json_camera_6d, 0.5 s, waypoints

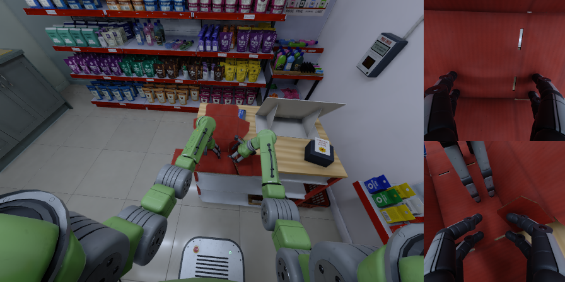R 126 76 856, -46 35 82, 45 -70 55, 41, tips 19 -28 147, 18 29 147, -18 28 146, -18 -28 146. L -28 78 892, 0 62 79, -100 -7 6, 126, tips 18 74 146, 18 -74 147, -18 -74 147, -18 74 146. Base. Head 5 52. Camera 1622, 0 -62 -78
{"right": {"position": [0.126, 0.076, 0.856], "rotation": [-0.764, -0.624, -0.165, 0.452, -0.699, 0.554], "gripper": 0.041, "thumb": [0.019, -0.028, 0.147], "index": [0.018, 0.029, 0.147], "middle": [-0.018, 0.028, 0.146], "ring": [-0.018, -0.028, 0.146]}, "left": {"position": [-0.028, 0.078, 0.892], "rotation": [-0.089, 0.785, -0.613, -0.996, -0.069, 0.057], "gripper": 0.126, "thumb": [0.018, 0.074, 0.146], "index": [0.018, -0.074, 0.147], "middle": [-0.018, -0.074, 0.147], "ring": [-0.018, 0.074, 0.146]}, "base": [0.000, 0.000, 0.000], "head": [0.079, 0.901]}

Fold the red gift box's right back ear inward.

{"right": {"position": [0.186, 0.061, 0.805], "rotation": [-0.821, -0.514, -0.247, 0.331, -0.783, 0.527], "gripper": 0.041, "thumb": [0.018, -0.029, 0.147], "index": [0.018, 0.029, 0.147], "middle": [-0.018, 0.028, 0.146], "ring": [-0.018, -0.028, 0.146]}, "left": {"position": [-0.028, 0.084, 0.897], "rotation": [-0.094, 0.780, -0.619, -0.996, -0.074, 0.058], "gripper": 0.126, "thumb": [0.019, 0.072, 0.148], "index": [0.018, -0.072, 0.147], "middle": [-0.018, -0.072, 0.147], "ring": [-0.018, 0.071, 0.148]}, "base": [-0.001, 0.000, 0.000], "head": [0.078, 0.901]}
